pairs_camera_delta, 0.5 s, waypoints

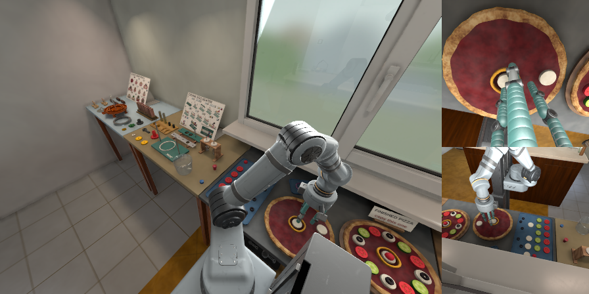R 374 313 713, 0 78 63, 91 -26 32, 51. Base. Camera 761, 0 -78 -63

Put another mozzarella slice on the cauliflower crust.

position x=-177 y=-56 z=+67 rotation rx=-0.1 ry=-5.9 rz=-4.2
